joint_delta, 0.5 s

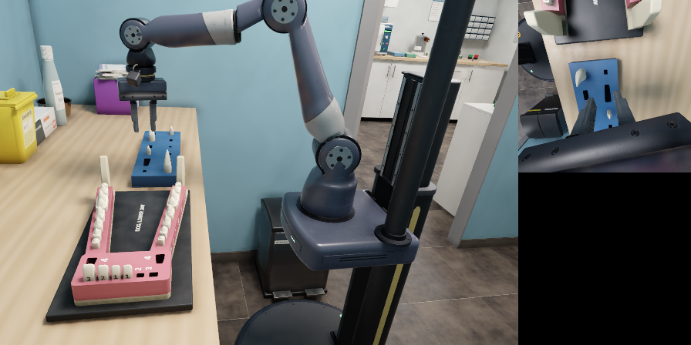R joints 14 33 66 0 82 66, 545 -116 152, 0 0 -100, 98 19 0, 31. Torso joints 500. Base. Camera 457 803 453, -22 -88 -42, -98 20 8

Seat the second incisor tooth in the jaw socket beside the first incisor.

R597559456493481522500 B500500500
